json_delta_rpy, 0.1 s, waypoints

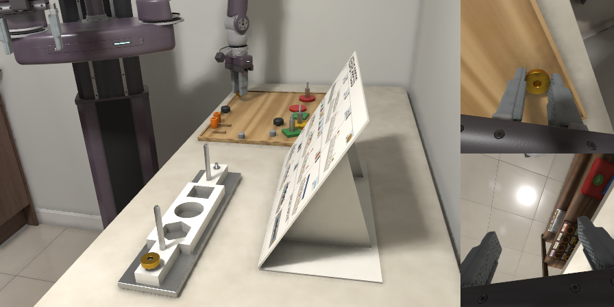R 330 -110 311, 0 0 -100, 0 100 0, 94. L -23 431 46, 0 0 -100, -91 -40 0, 29. Base. Camera 1341 115 465, -89 17 -42, 22 97 -6

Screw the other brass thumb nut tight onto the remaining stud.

{"right": {"position": {"x": 1.5, "y": 1.0, "z": -0.2}, "rotation": {"roll": 0.1, "pitch": 0.1, "yaw": 0.0}}, "left": {"position": {"x": 74.9, "y": 10.3, "z": 13.4}, "rotation": {"roll": 0.1, "pitch": -0.3, "yaw": -4.1}, "grip": 0.00}, "base": {"forward": 0.1, "left": -0.1, "turn_left": 0.0}}
